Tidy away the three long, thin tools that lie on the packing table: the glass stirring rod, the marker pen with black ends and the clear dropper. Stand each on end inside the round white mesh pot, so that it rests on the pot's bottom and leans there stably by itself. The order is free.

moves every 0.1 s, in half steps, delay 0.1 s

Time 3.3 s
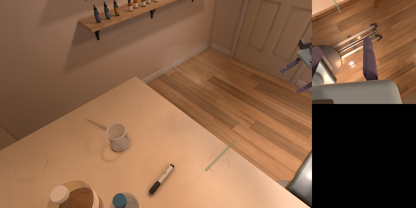C546 R598602383436577501461466586072e692559328

hold
B501500502
B505500506
B511500511
B516500517
B522500522
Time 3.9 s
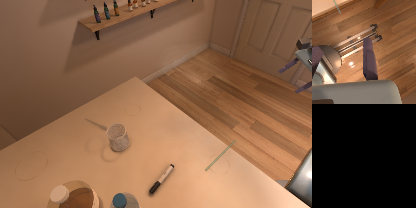C546 R595602383436577500459466585072e689559331

B527499528
B532498533
B537498539
B543496543
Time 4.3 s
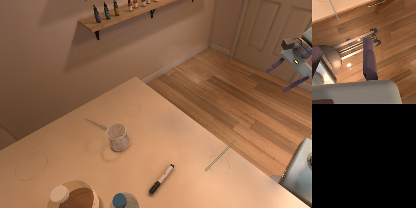C546 R585602384436577495453466581072e683559338

B548494547
B552492551
B555489554
B559486558
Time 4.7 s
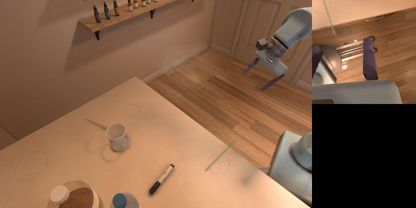C546 R563602384438577485440466573072e665559358

B561483559
B564479563
B564475563
B565471565
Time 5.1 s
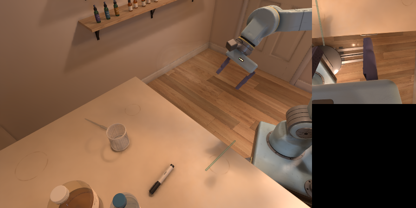C546 R543602386441577475429466562072e651559374

B566467567
B565463567
B562461566
B559459566
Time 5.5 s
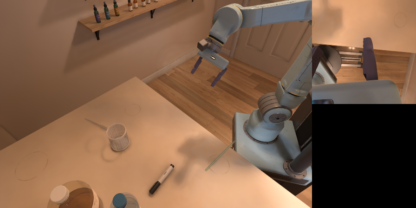C546 R519602388448577463417466545072e625559403

B555456564
B551455563
B547455561
B543455558
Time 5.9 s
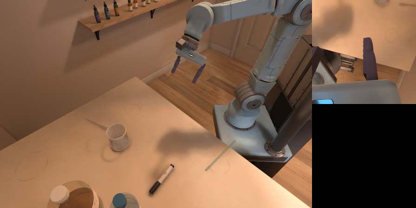C546 R503602390456577454410466528072e605559425

B538456555
B533459551
B529461549
B524463544
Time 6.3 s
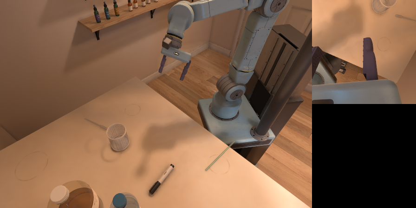C546 R494602391465577447407466513072e589559442

B520467539
B517472534
B513476529
B510480523
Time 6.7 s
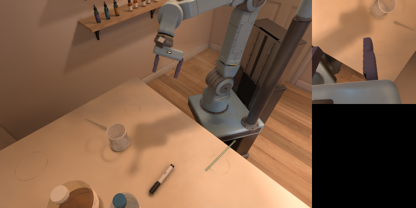C546 R490602393470577444406466503072e582559451

B508484518
B505489513
B502494507
hold
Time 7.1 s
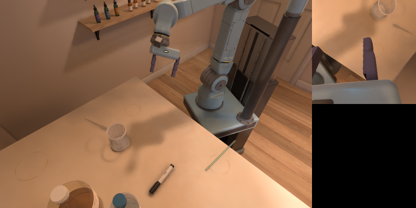C546 R488602393474577442406466498072e576559457

hold
hold
hold
R502502486
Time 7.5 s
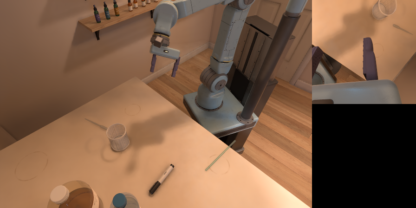C546 R489602393474577442406466498072e576559458

R506506466498504499500
R510518440492512498500
R511530422487518494500
R512546414483524493500
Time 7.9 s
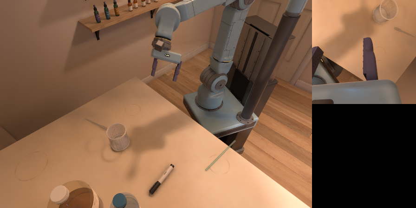C546 R490603386472576441406467502072e575559456

R512556414481528492500
R514564421481528492500
R511570424481526492500
R509574430480526492500
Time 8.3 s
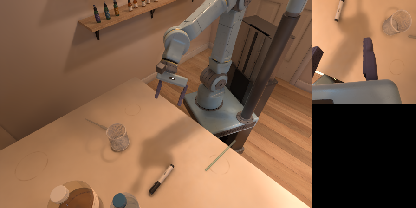C546 R493615368465570438406474524072e570558452

R509576436481524492468
R507554458487516496500
R504532474492510498500
R503522484494506498500
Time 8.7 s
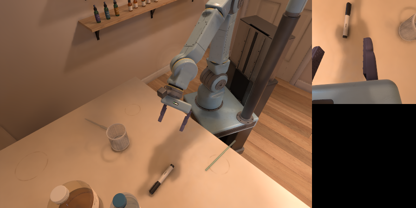C546 R494629355458564436411483542066e560559446

R502520486496506499500
R502518488496506499500
R502518486496506499500
R503520484496506499500e496502478
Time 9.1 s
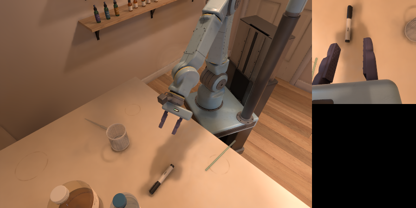C546 R495634352456562435412486546040e557559443

R502520486496506499500
R504530480492508498500
R504558466487516496500
R505582458483520493500
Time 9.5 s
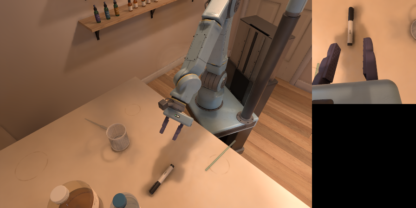C546 R496639349454560435415489551040e555560438

R507592456485518495500
R504588466489514496500
R505578478494506498500e438534443
R502562488496502499500e436530464
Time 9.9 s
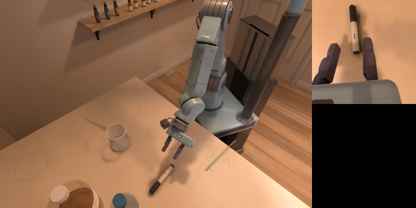C546 R497657340447555435422499563040e544565422

R499540496e454522480
R503524497e474514490
Re489506496
hold
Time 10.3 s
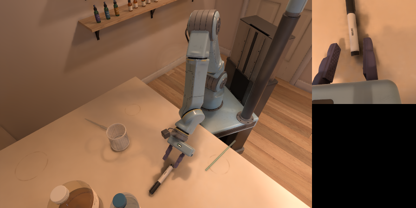C546 R497667339447555435423500563040e533571416

hold
hold
R500502500
R501506498
R501508496e487506496
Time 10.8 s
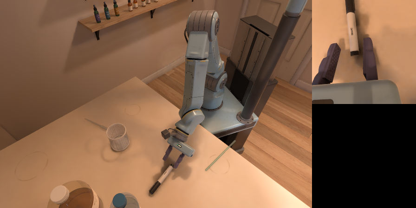C546 R497667339447555435423500563040e533571416

R502508494e482508497
R499510496e485508495
R502510494e490508491
R502508494e495508490
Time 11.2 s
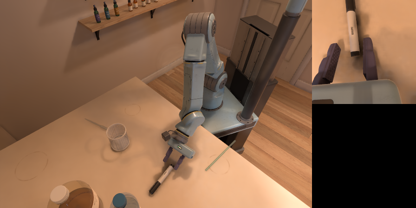C546 R497669338447555435423500563040e530572415

R504510493e495508490
R504512495502502501500e495508488
R501510496e492508491
R501510498e487508496
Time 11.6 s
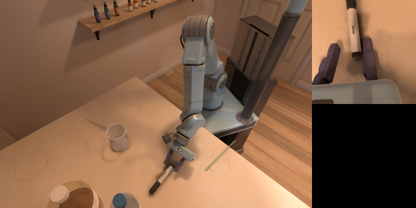C546 R498671336447555436423500564040e529574413

R500512500e482510497
R500512500e480510496
R500510500
R500508500
